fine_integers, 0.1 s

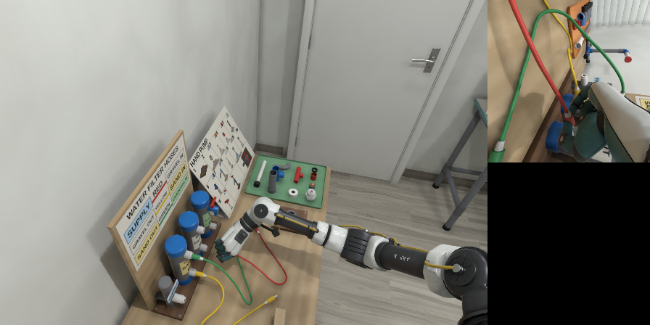R 593 -402 70, 72 -7 -69, 10 100 0, 3, tips 18 34 106, 18 59 108, 7 45 62, -10 43 56, -22 42 51. Base. Camera 402 152 1001, 13 -73 -67, -98 -17 -1
59328,-40250,6994,1113,23307,-487,339,1775,3383,10569,1818,5937,10812,658,4507,6234,-1003,4323,5567,-2186,4169,5098,0,0,0

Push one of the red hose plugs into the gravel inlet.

61082,-40459,5491,1121,23768,-494,0,1875,4083,10269,2018,5037,10312,661,4510,6226,-1015,4352,5546,-2121,4090,5172,2,-4,-1
